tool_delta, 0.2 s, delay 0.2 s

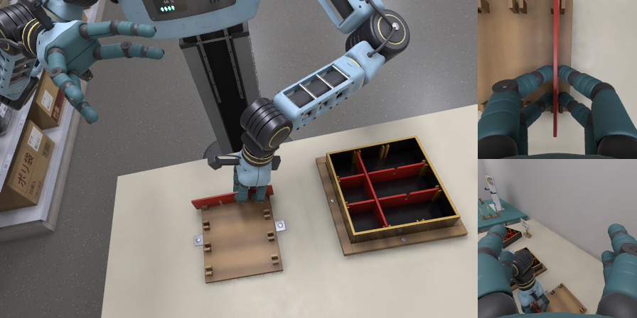R -210 264 343, 83 7 -55, -55 -2 -84, 112, tips 19 -66 131, 19 66 131, -19 66 131, -19 -66 131. L -103 642 359, -32 95 -4, -12 0 99, 1, tips 19 7 132, 19 -11 131, -19 -10 131, -19 8 131. Camera 687, -15 81 57, 98 18 0

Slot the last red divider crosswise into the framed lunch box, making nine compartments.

R500500500500500500500 L504500444503499489499t500474482i500537473m500537473r500464472
